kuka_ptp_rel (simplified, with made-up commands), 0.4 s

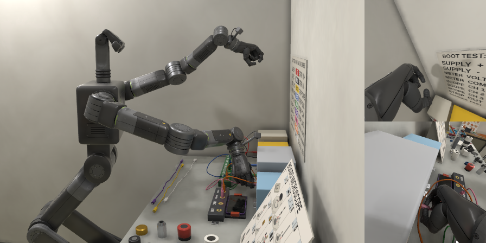R joints 72 20 -82 61 40 -99 159, 618 -244 786, 40 -2 -91, -32 -94 -12, 0, tips 16 37 106, 18 57 108, 7 45 62, -10 43 56, -22 42 51. L joints 108 -2 -52 40 27 -83 64, 725 59 1257, 42 -15 -90, -82 -49 -30, 9, tips 17 -30 107, 18 -64 108, 7 -44 74, -10 -40 66, -21 -39 59. Torso joints 263. Base. Camera 279 -1491 1339, 5 98 -21, 100 -6 -5

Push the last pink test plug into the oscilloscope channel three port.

R: PTP_REL {A1 -0.02, A2 0.19, A3 0.01, A4 0.55, A5 0.01, A6 -0.25, A7 0.26}
R: GRIP(2.7)
R: SET_thumb({thumb_x -2.7, thumb_y -11.2, thumb_z 4.6})
R: SET_index({index_x -2.1, index_y 11.8, index_z 4.7})
L: PTP_REL {A1 -0.03, A2 0.16, A3 0.01, A4 0.50, A5 -0.01, A6 -0.30, A7 0.12}
L: GRIP(8.5)
SET_base({forward 0.4, left 0.1, turn_left 0.03})
